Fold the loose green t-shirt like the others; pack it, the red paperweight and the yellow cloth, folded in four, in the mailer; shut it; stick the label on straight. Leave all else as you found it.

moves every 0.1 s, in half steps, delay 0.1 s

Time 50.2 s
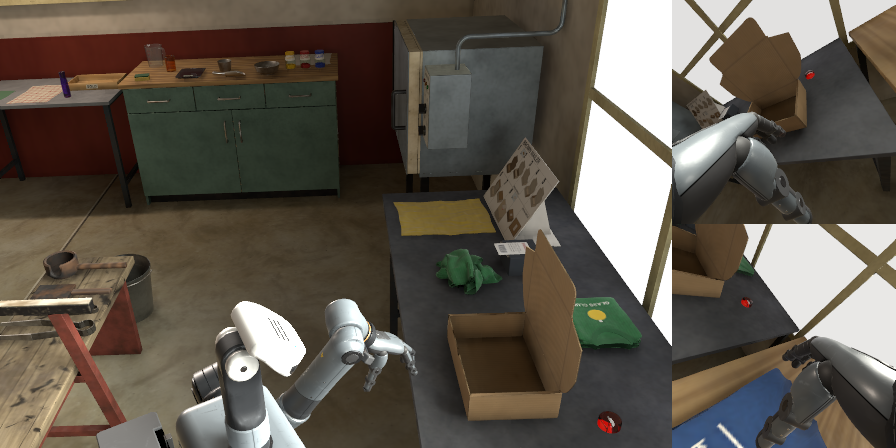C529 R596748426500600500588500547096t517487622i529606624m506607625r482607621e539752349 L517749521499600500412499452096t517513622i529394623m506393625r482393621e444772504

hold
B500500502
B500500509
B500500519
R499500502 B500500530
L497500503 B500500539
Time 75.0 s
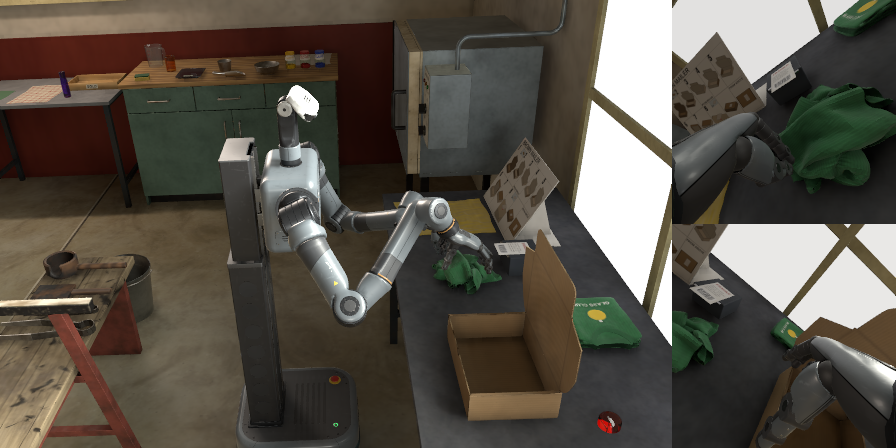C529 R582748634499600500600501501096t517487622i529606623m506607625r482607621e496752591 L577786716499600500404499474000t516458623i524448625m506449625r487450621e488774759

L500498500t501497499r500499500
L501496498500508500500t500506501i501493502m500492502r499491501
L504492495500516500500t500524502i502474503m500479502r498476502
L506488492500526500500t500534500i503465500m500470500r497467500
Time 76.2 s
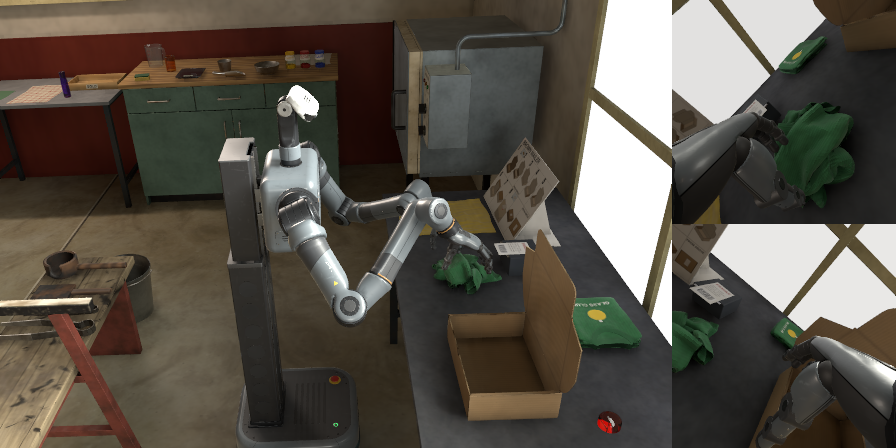C529 R582748634500600500600500501096t517487622i529606623m506607625r482607621e496752591 L581779710500600500404500529066t517494624i527412625m506412625r484412621e493770766

L510488487500536500500
L509488484500536500500
L507492485500536500500
L508494486498536499500
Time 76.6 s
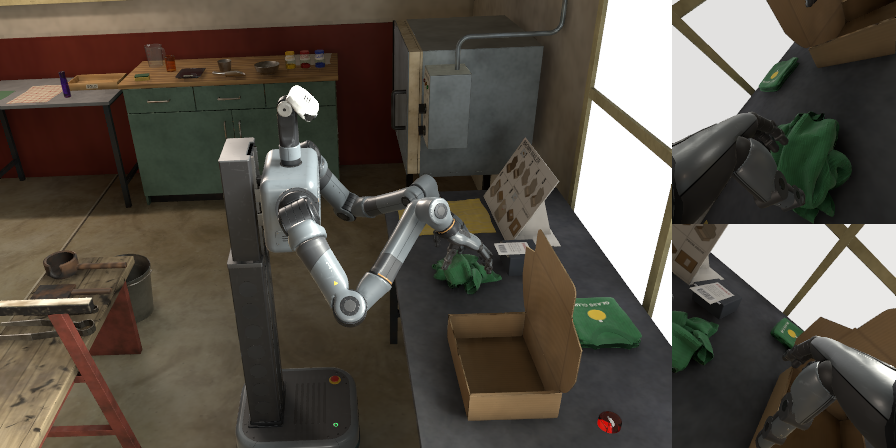C529 R582748634500600500600500501096t517487622i529606623m506607625r482607621e496752591 L583776707500600500416500554066t517494624i527412625m506412625r484412621e498767768

L509494484498536499500
L508496482498536499500
L508498482498536499500
L508500482500536500500
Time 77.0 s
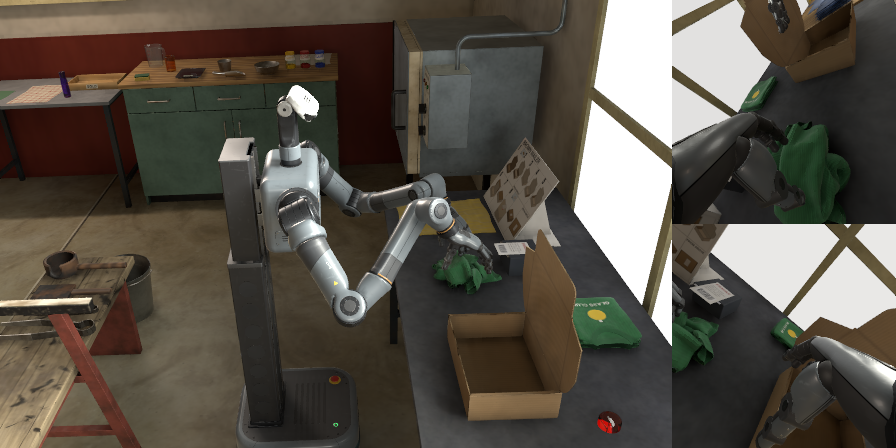C529 R582748634500600500600500501096t517487622i529606623m506607625r482607621e496752591 L585775703501600499436502577066t517494624i527412625m506412625r484412621e504762770

L508500482500536500500
L508502482497536501500
L508502482497536501500
L508502482498536499500
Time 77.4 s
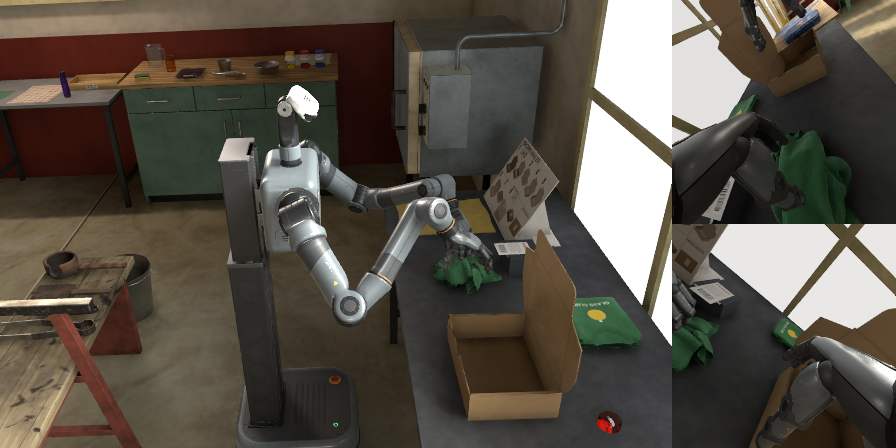C529 R582748634500600500600500501096t517487622i529606623m506607625r482607621e496752591 L587776699500600498456502590066t517494624i527412625m506412625r484412621e508759769

L508504482501536498500
L505504483500536500500
L505506483498536499500
L507512485498534499500
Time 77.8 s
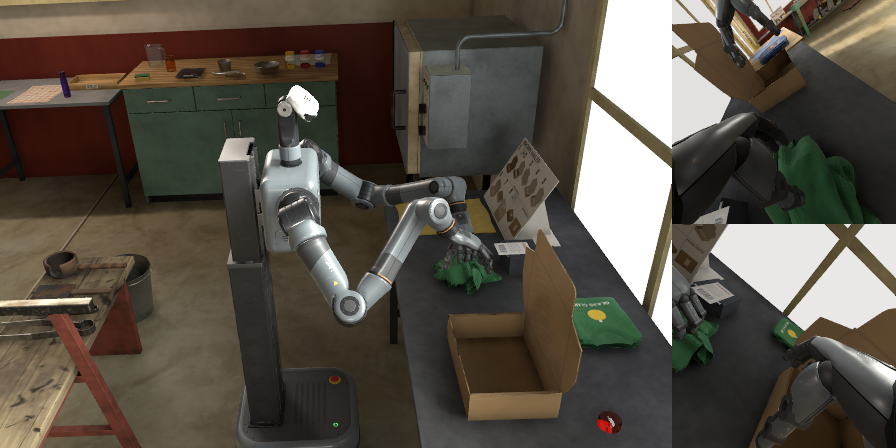C529 R582748634500600500600500501096t517487622i529606623m506607625r482607621e496752591 L588776695500600497482503598066t517494624i527412625m506412625r484412621e514754766

L507522485500530500500
L505548489500518500500
L503572493
L501570498
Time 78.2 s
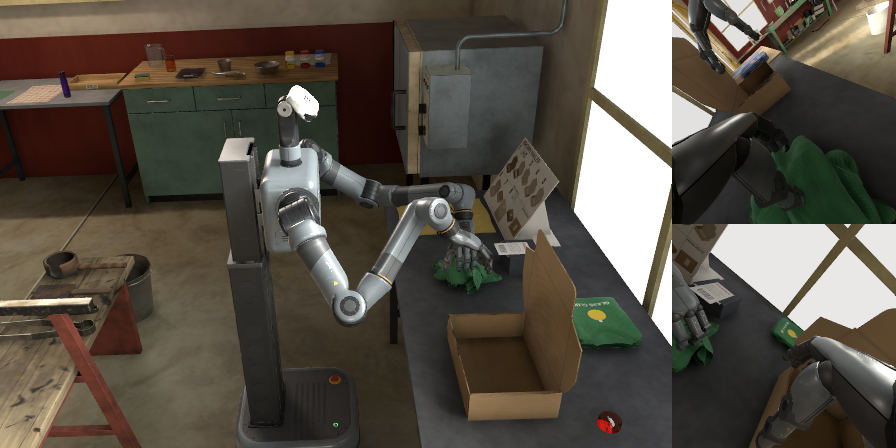C529 R582748633500600500600500501096t517487622i529606623m506607625r482607621e496752591 L590787692500600496500504600066t517494624i527412625m506412625r484412621e518752761

L502552501
L500528500
hold
Lt500501499
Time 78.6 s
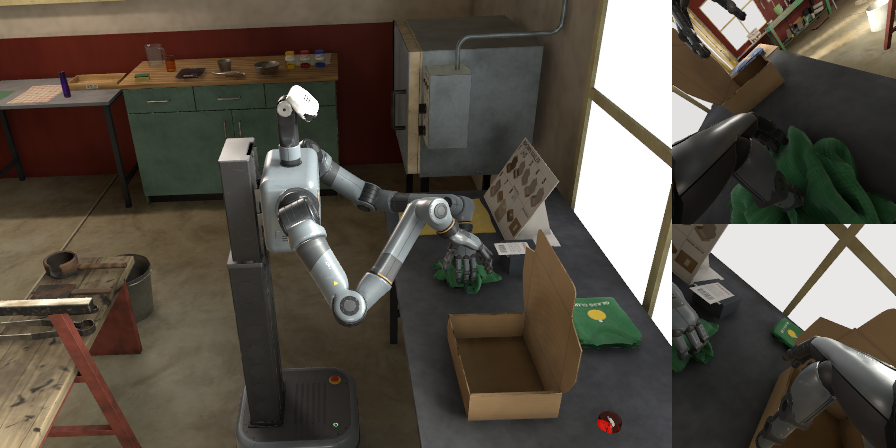C529 R582748634500600500600500501096t517487622i529606623m506607625r482607621e496752591 L590793692500600496500504600066t517494624i527412625m506412625r484412621e517753760

hold
hold
L499504502
hold
L500504500
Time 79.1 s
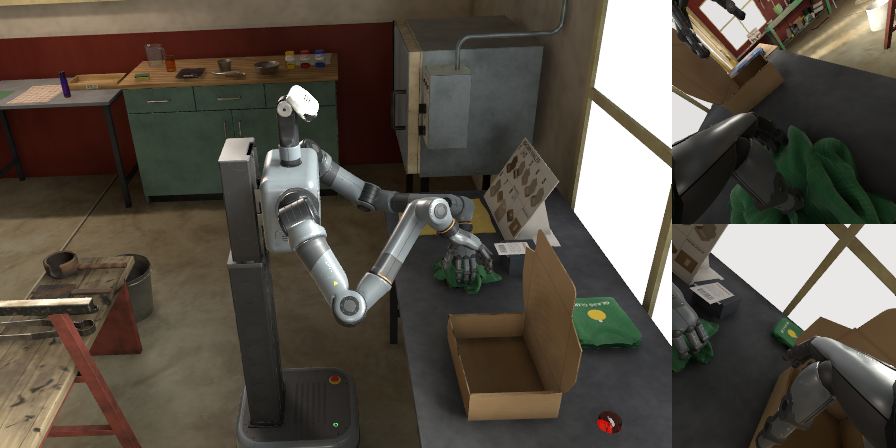C529 R582748634500600500600500501096t517487622i529606623m506607625r482607621e496752591 L590794692500600497500503600067t516495623i527412625m506412625r484412621e516754761

L500504500
Lt501499501
L499506502
hold
hold
hold
hold
Lt501499500
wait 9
Lt502499500
hold
hold
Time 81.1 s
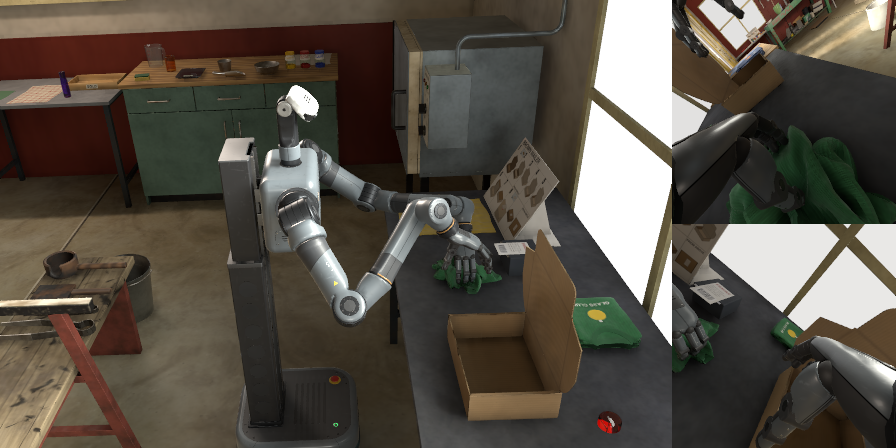C529 R582748634500600500600500501096t517487622i529606624m506607625r482607621e496752591 L590794692500600497500503600066t517495624i527412625m506412625r484412621e516754760

Lt501499500
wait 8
Lt501499501
hold
hold
hold
hold
Lt500499500i500501500m500501500r500503500
Lt500495500i500503500m500502500r500505500
Lt500488499i499507500m500504499
Lt501476498i499514500m500508499r500504500
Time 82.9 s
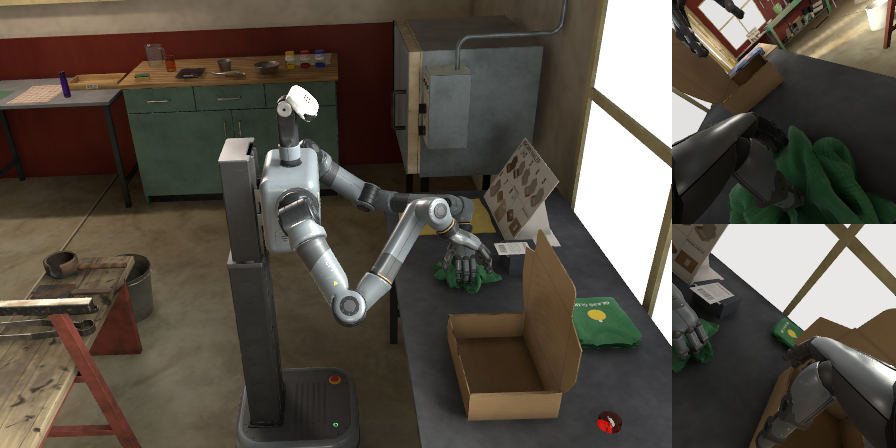C529 R582748634500600500600500501096t517487622i529606623m506607625r482607621e496752591 L590794692500600497500503600063t517493624i527414625m506414625r484415621e516754760

Lt503465494i498519498m500511498r500504500
Lt503467492i498520496m500513498r501508500
L501506498t503474491i499518495m500515498r501513500
Lt502482493i499516496m500513498r501514500
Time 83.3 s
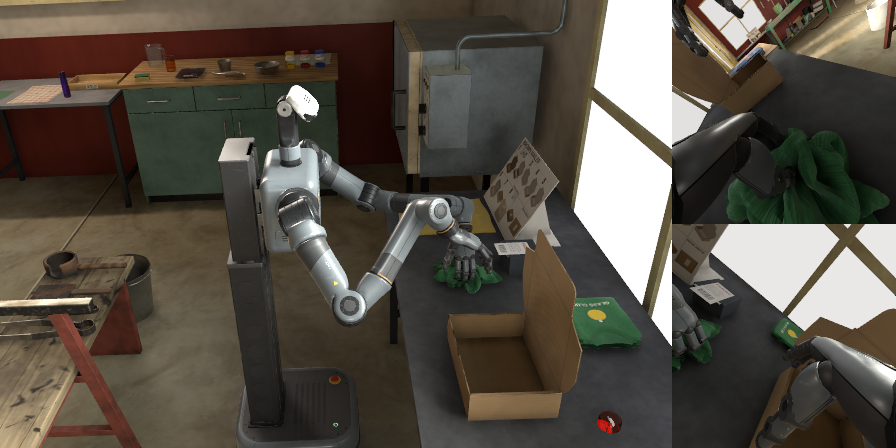C529 R582748634500600500600500501096t517487622i529606623m506607625r482607621e496752591 L590794692500600497500503600016t518463619i525432623m506429623r485424621e516754760

Li499515497m500510499r501511499
Lt502484494i499515497m500509499r501508499
L501504503t502482493i499516496m500510499r501507499
L501506503t502480492i499517495m500510498r501506500
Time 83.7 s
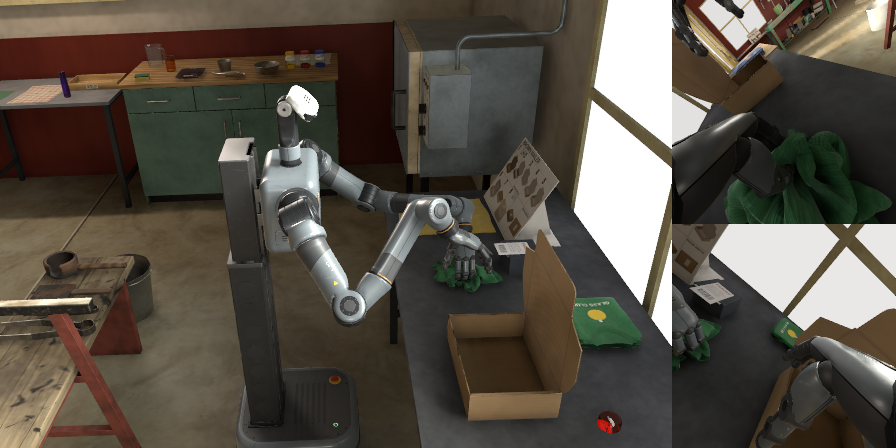C529 R582748634500600500600500501096t517487622i529606623m506607625r482607621e496752591 L590794692500600496500504600013t518463620i525434624m506434623r486433621e516754760

Lt502479491i499518494m500511497r501506500
Lt503478491i498518494r501506499
Lt503477491
L501506503i498519493m500510496
Lt502476490m500511496r500505499
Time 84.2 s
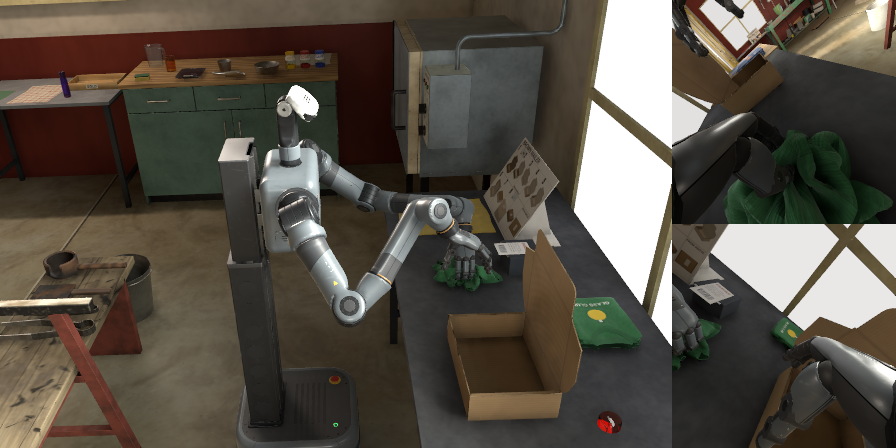C529 R582748633500600500600500501096t517487622i529606623m506607625r482607621e496752591 L590794692500600496500504600011t518463621i525435624m506436624r486438622e516754760

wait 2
Li498520493m500511496
Lr501507497
hold
Lt503475489m500511496
Lr500505498
Li498520493
Lm500511496
hold
Lt502474489i498521493
Re496478479 Li498521492m500512495
R501500503e493456457
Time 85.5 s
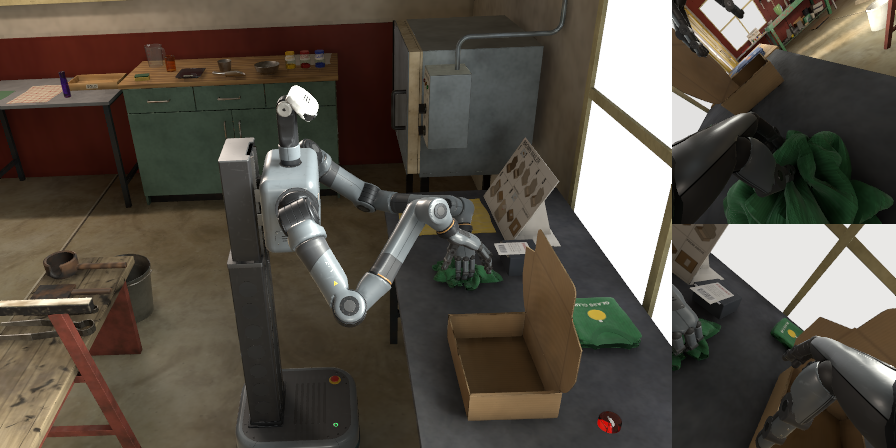C529 R582748634500600500600500501096t517487622i529606623m506607625r482607621e496752591 L590794692500600496500504600011t518464622i525436625m506437625r486441621e516754760

Re491444452 Lt503473488
Re490442454 Li498521492
R501500503e490440458
Re490440463
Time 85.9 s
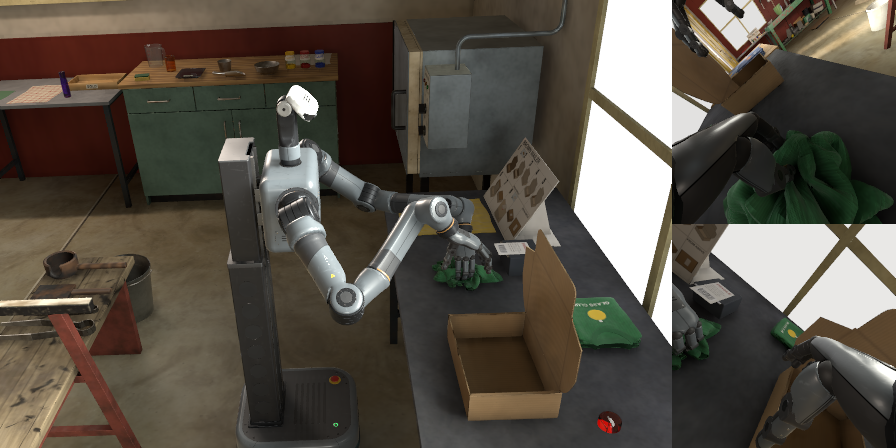C529 R582748633500600499600500501096t517487622i529606623m506607625r482607621e494741582 L590794691500600496500504600011t518464622i525436625m506437625r486441621e516754760

R499498502504500500500e489460475 L500494504
R497498501510502498500e484488486 L498478504
R496498500517504497500 L498456505
R493498501521506496500 L498434505
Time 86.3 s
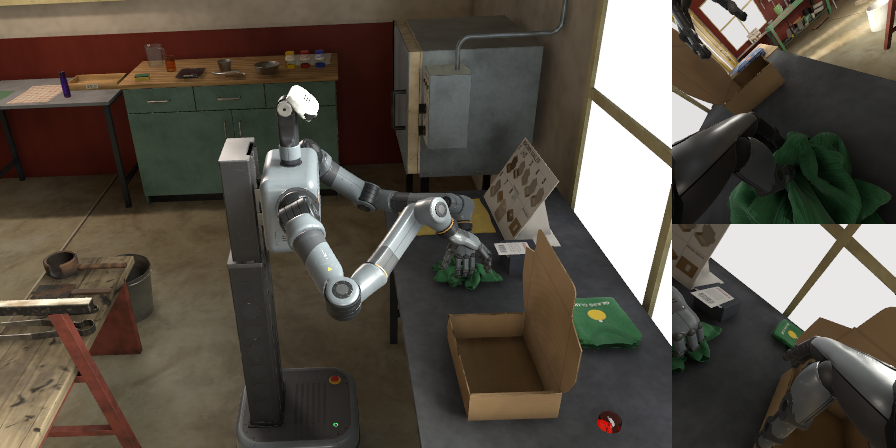C529 R581748634501600504600499500096t517487622i529606623m506607625r482607621e492733576 L590791692500600496499504600010t518464622i525436625m506438625r486442620e516753761

R491494500522506495500 L497422503
R491494500522506495500 L497420503i498522492
R490496502524506495500 L496422505
R490498502524506495500 L496422505m500512496
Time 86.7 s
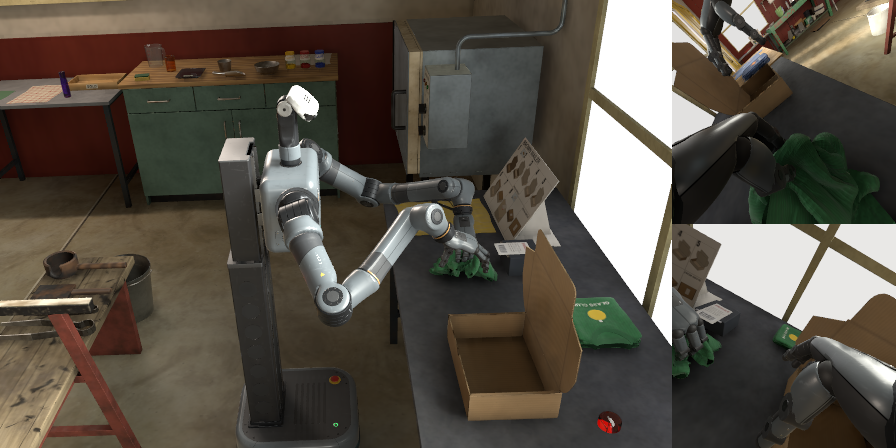C529 R580747635505597524600496494096t517487622i529606623m506607625r482607621e484738576 L589773693500600496499504600010t518464622i525437625m506439625r486443620e519749763

R490498502522506495500 L495424506497500501500t502472487
R488496503520506494500 L495424506493498501500
R488496503519506496500 L494426508488496501500t503471487i498522491m500512495
R487496505521506496500 L491424509483494499500
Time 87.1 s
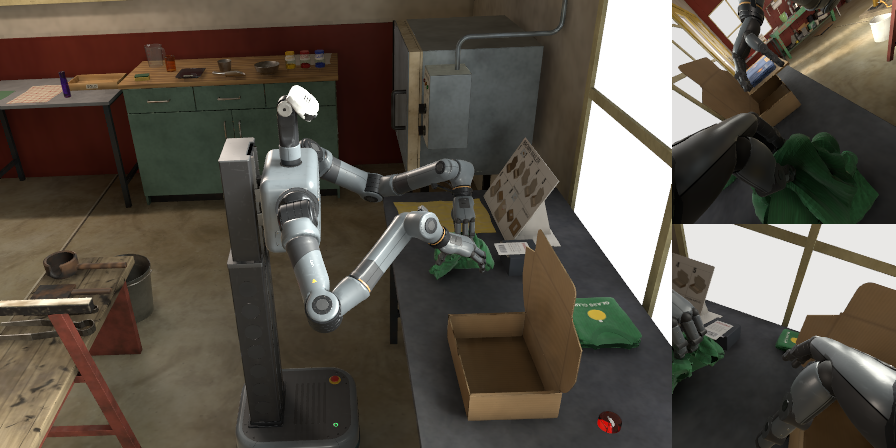C529 R578746636510593536599494490096t517487622i529606623m506607625r482607621e479743576 L588759694500600493498507600010t518464622i525437625m506439625r486443620e521746764

R487496505524506495500 L491424511481494498500
R485496504522506495500 L491426511483494499500
R485496504519506496500 L491424509483496499500
R485496504519506496500 L491424509481494498500
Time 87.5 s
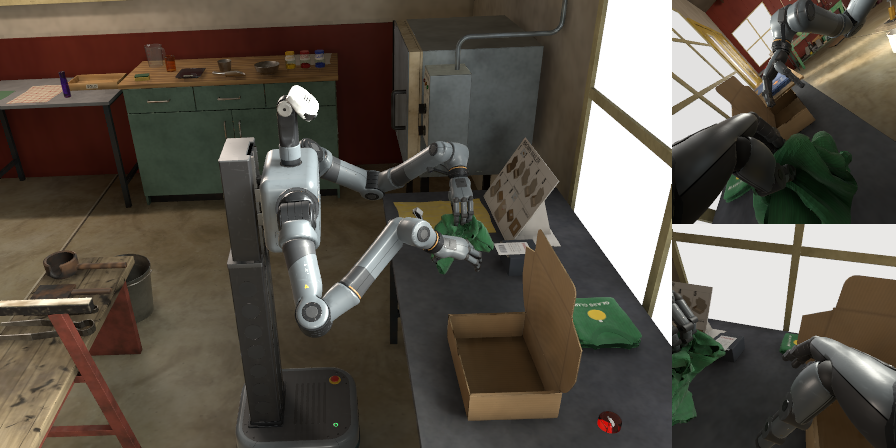C529 R575745637515585551598492484096t517487622i529606623m506607625r482607621e472749579 L586742696502598480494520598010t518464622i525437625m506439626r486443620e521745767

R484496506521506496500 L493426510480494500500
R486498507521506496500 L491426509482494501500
R487498505520504494500 L491426509483494499500
R487498505520504494500 L491426509483494499500
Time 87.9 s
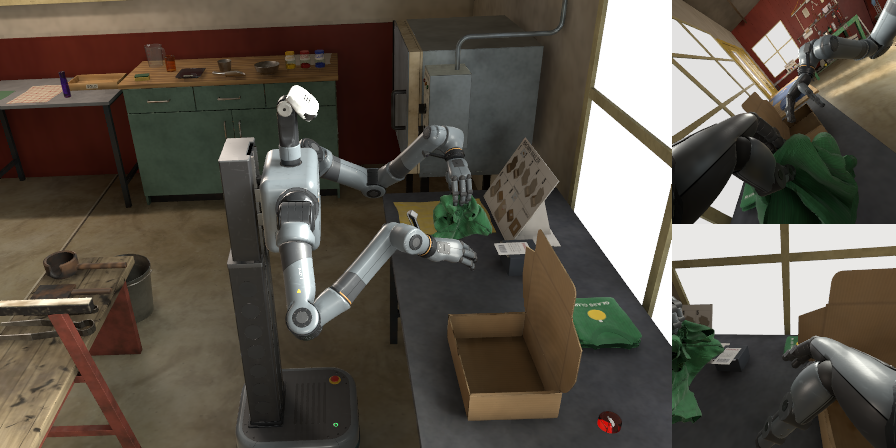C529 R572744639521574564597492478096t517487622i529606623m506607625r482607621e464756583 L585724698504594466489534593010t518464622i525437625m506439626r486443620e522743768

R487496505521506496500 L493426510483496499500
R486498507521506496500 L492424508482496496500
R486498507521506496500 L492426508482494496500
R487498505521506496500 L492426508481494498500
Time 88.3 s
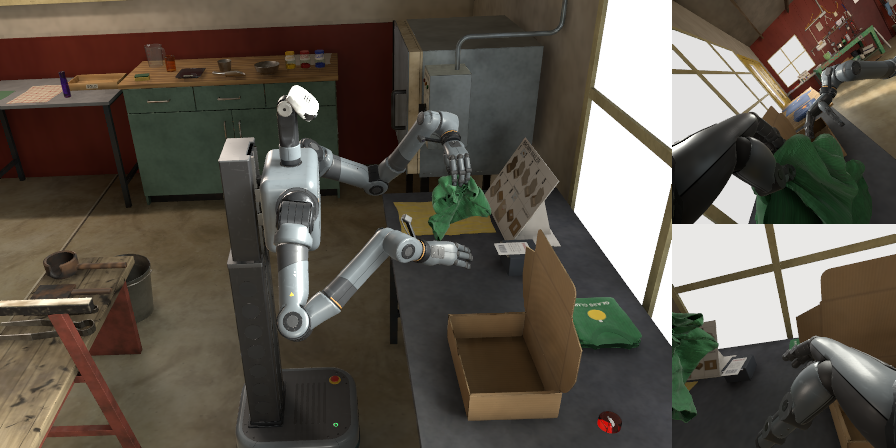C529 R569743641526562574596493473096t517487622i529606623m506607625r482607621e457761588 L583708699507589455487546588010t518464622i525437625m506439626r486443620e524740769

R489498506520506494500e467514520 L494424508484496497500
R490500507520506494500e457464470 L494424508484496497500
R490500509521506496500e452394411 L493426506482496496500
R489500510521504496500e462378409 L493426506482496496500
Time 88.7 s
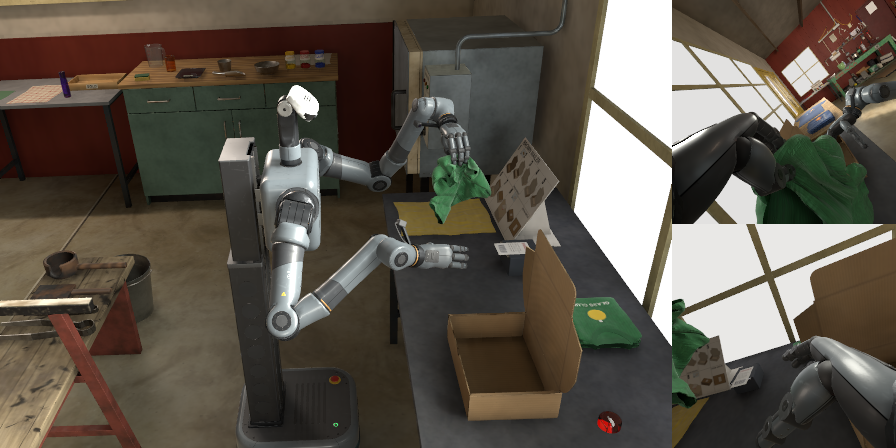C529 R568742642531551580594494467096t517487622i529606623m506607625r482607621e451759588 L582693701510583446485555582010t518464622i525437625m506439626r486443620e526736768

R486500511522502495500e473420453 L493426506484496497500
R486498511522504495500e475468487 L494426508484496497500m500513494
R489498510521506496500e479498504 L494426508482496496500
R490498509521506496500e478514514 L494426508482494496500
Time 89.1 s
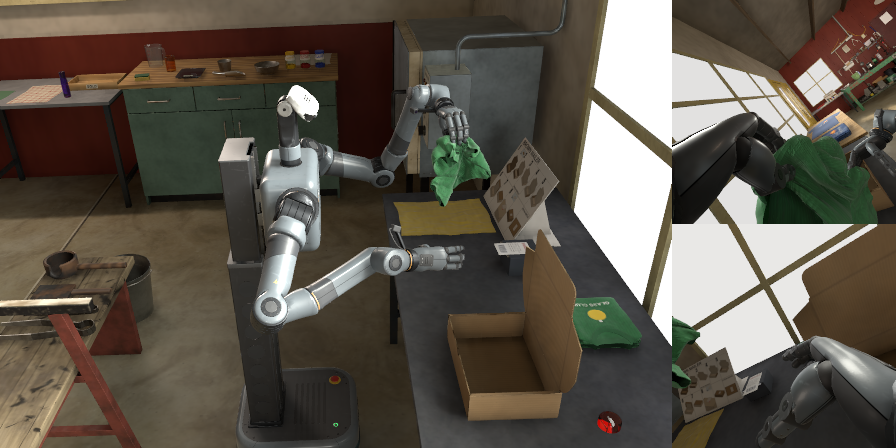C529 R565742644536535586593496463096t517487622i529606623m506607625r482607621e443742576 L581675702514575435484566573009t518464622i525437625m506439626r486443620e529730767

R489500506522506495500e477524523 L493426506483494495500
R489500506522504495500e475528526 L493426506485496495500
R491500505517504497500e480526524 L496438505486496498500
R494500504512504497500e487520520 L497454503487496499500
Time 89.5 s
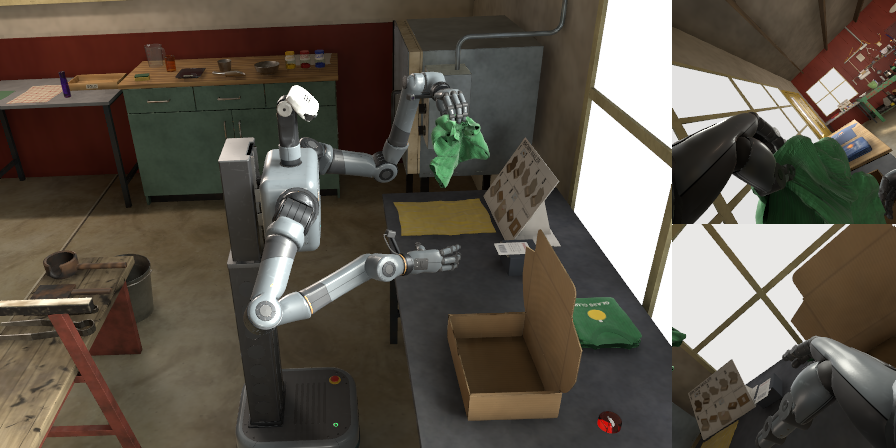C529 R562741646540521589591499459096t517487622i529606623m506607625r482607621e438747581 L580660703518567428483574565009t518463622i525437625m506439626r486443620e532725765

R497500503507502499500 L498476504
L499490502496500498500
hold
hold
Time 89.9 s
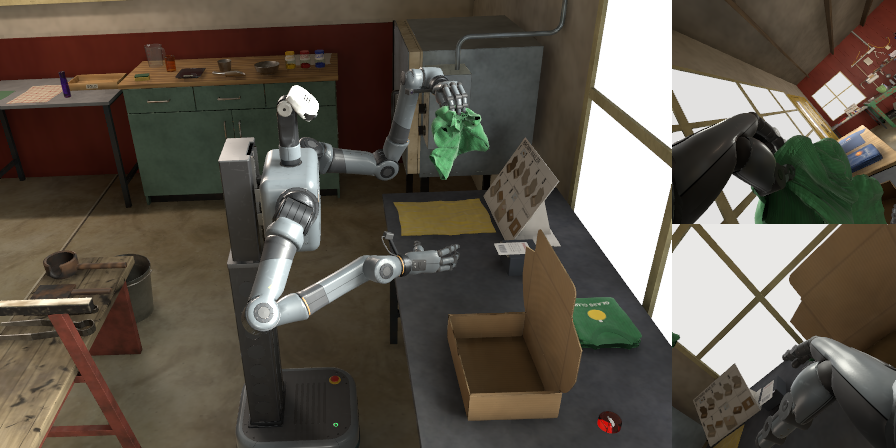C529 R562741646541518589591500458096t517487622i529606623m506607625r482607621e437749582 L580656703520564426483576562009t518463622i525437625m506439626r486443620e532724765

hold
R500500500
hold
hold
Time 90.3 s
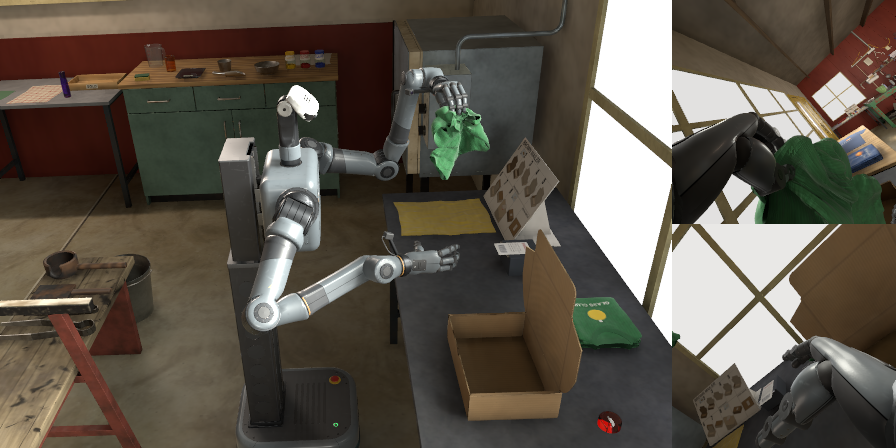C529 R562741646541518589591500458096t517487622i529606623m506607625r482607621e437749582 L580656703520564426483576562009t518463622i525437625m506439626r486443620e532724765

hold
hold
hold
hold
hold
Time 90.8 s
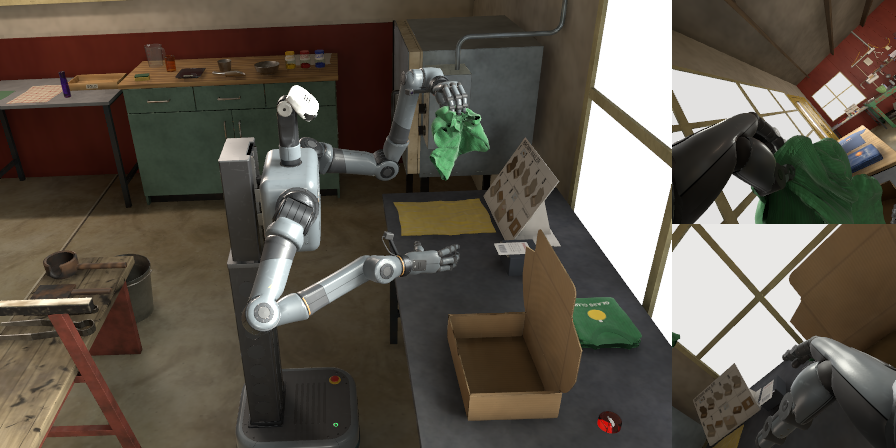C529 R562741646541518589591500458096t517487622i529606623m506607625r482607621e437749582 L580656703520564426483576562009t518463622i525437625m506439626r486443620e532724765

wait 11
R503486503505496498500
R505468509511492496500
R508448512517488497500
R509434515519484496500
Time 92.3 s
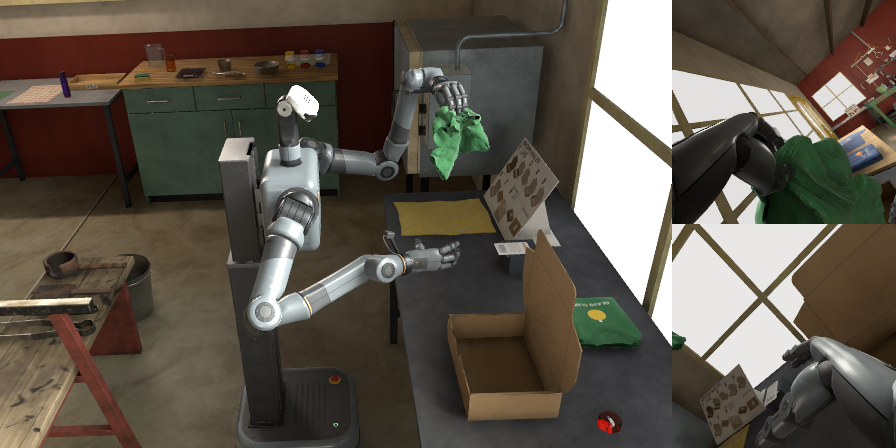C529 R563736647538512592592501462096t517487622i529606623m506607625r482607621e441746579 L580656703520564426483576562009t518463622i525437625m506439626r486443620e532724765

R511426516522482495500
R511424516523482493500
R511426516525482494500
R511428516525482494500
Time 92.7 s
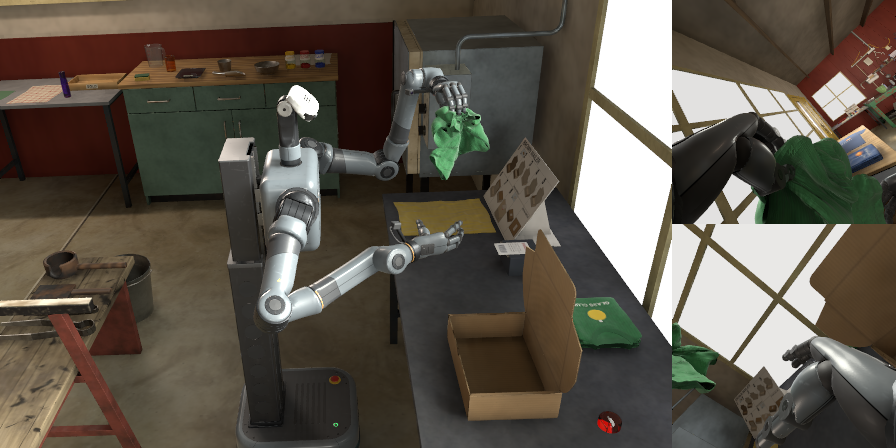C529 R565720651525495597597502475096t517487622i529606623m506607625r482607621e450736572 L580656703520564426483576562009t518463622i525437625m506439626r486443620e532724765

R512428516522482495500
R511430516520482494500
R510442513518486495500
R507460510514490498500
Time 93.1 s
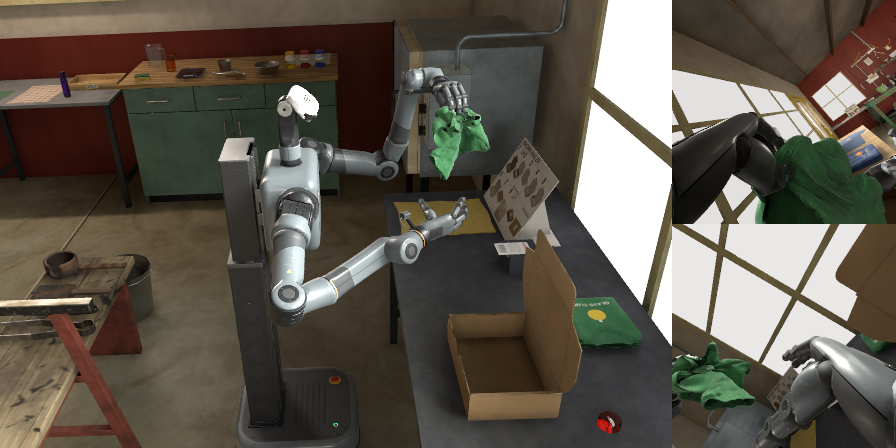C529 R567704654512479597599500488096t517487622i529606623m506607625r482607621e460727568 L580656703520564426483576562009t518463622i525437625m506439626r486443620e532724765

R503480503
R500492500503498499500
hold
hold
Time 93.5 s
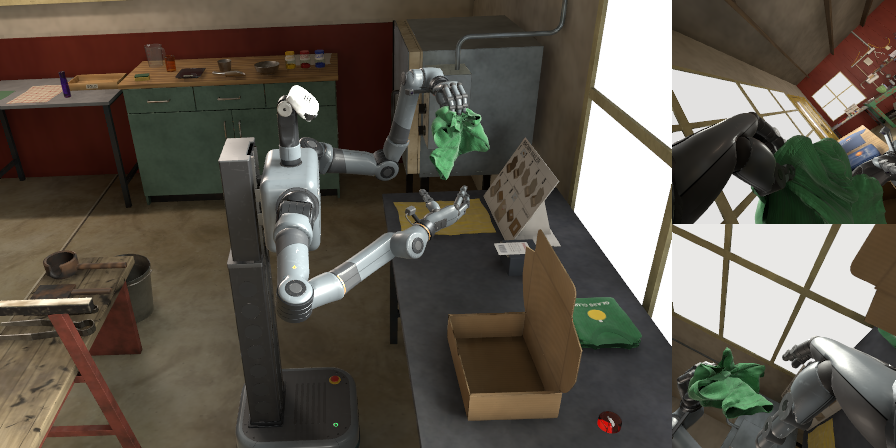C529 R567700655508474596600500492096t517487622i529606623m506607625r482607621e462726567 L580656703520564426483576562009t518463622i525437625m506439626r486443620e532724765

hold
hold
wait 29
R500500509496506500500t500503501i500497501m500496500r500496500
R502498521493512501500t500504501i500496501m500495500r500495500
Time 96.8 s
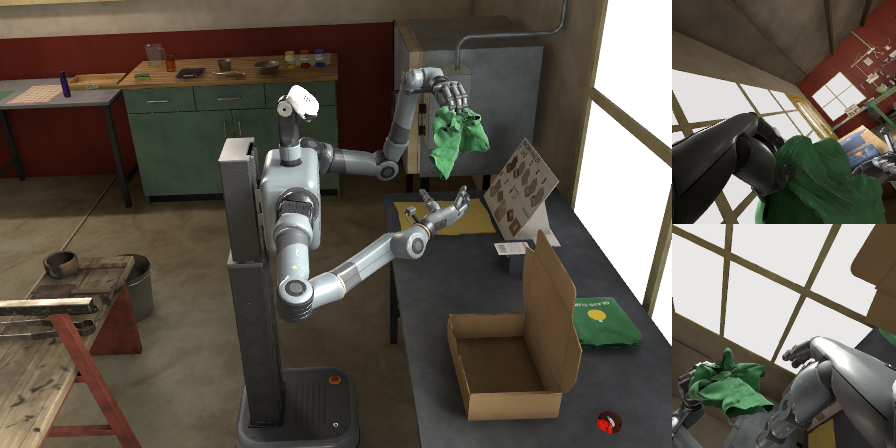C529 R567700655508474596600500492096t517487622i529606623m506607625r482607621e462726567 L580656703520564426483576562009t518463622i525437625m506439626r486443620e532724765

R501498531488520501500t500504501i500496501m500495500r500495500e517638565
R504498541485524504500t500504501i500496500m500496500r500496500e531630577
R506496544485526504500t500506501i500497500m500499500e542568549
R506494546485526504500t500511502i500495501m500498500e546510514
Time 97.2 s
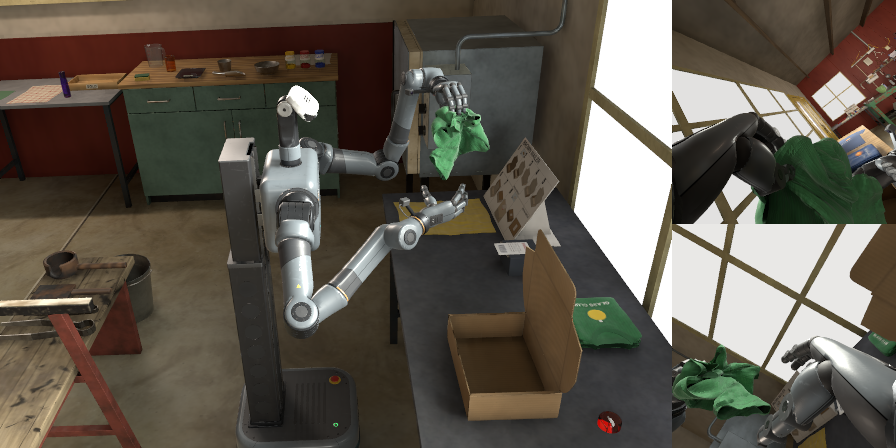C529 R569700663523483596597501477091t517493623i528600625m506601625r483600621e468752581 L580656703520565426483576562009t518463622i525437625m506439626r486443620e532724765

R504496539486522502500t500501500i500499500e543482493
R502496525491516500500i500501500e535476489
R501498512496508500500e518484493
Ri500501500e506494496
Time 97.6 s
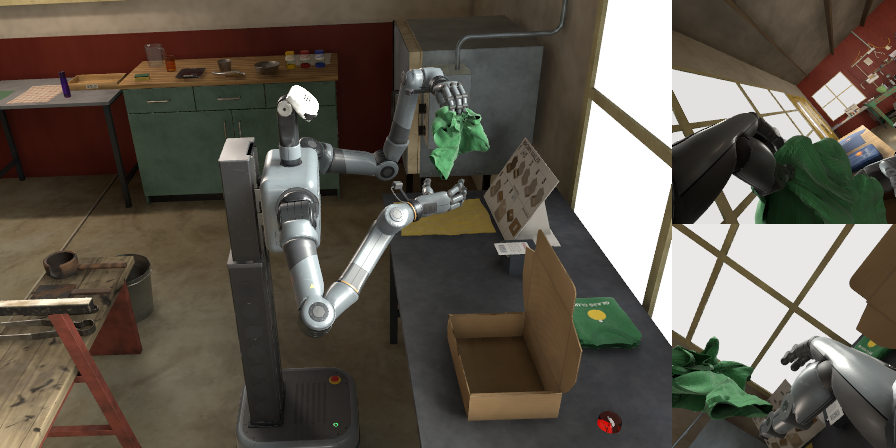C529 R570699669537491593593500463086t517497624i528598625m506600625r483599621e474749580 L580656703520564426483576562009t518463622i525437625m506439626r486443620e532724765

Rt500499500
hold
hold
hold
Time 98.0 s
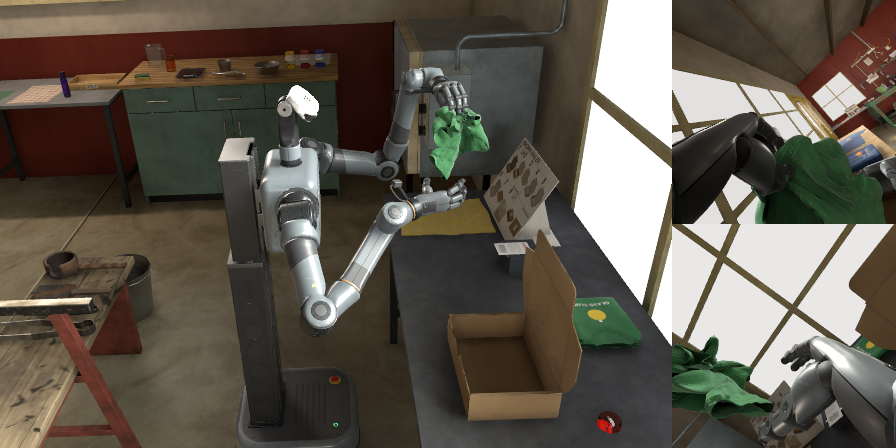C529 R570699670537492592593500463089t517494624i528599625m506599625r483599621e475749579 L580656703520564426483576562009t518463622i525437625m506439626r486443620e532724765

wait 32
R503498512
R508498526
R513496539
R517496549
